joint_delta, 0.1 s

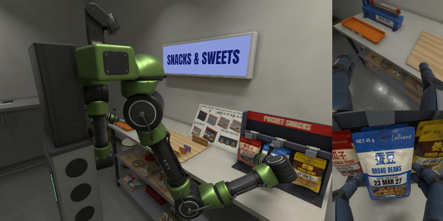R joints 44 17 102 71 -98 46, 612 -470 140, 89 1 -46, 1 -100 0, 94, tips 0 -56 145, 12 55 146, -12 55 147. L joints 75 -9 142 71 -108 64, 340 499 160, 71 41 -57, 50 -87 0, 126, tips 0 75 145, 12 -74 147, -12 -74 147. Torso joints 517. Base. Camera -209 -641 591, 65 71 -26, 74 -67 -1

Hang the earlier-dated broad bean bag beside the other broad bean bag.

R494504489496507495485t500503501i500499500m500498500 B500500500
